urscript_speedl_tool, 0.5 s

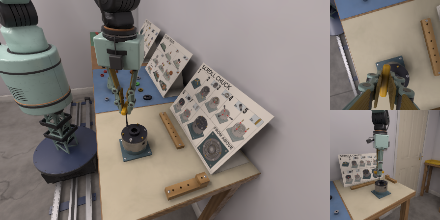R -109 363 460, 0 100 0, 100 0 -5, 14. Base. Camera 1419, 6 62 78, 100 -9 0

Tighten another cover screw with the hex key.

speedl(in_tool([0.000, 0.001, 0.000, 0.00, 0.00, 1.51]), a=5)
rq_move(239)
set_base([0.000, 0.000, 0.000])
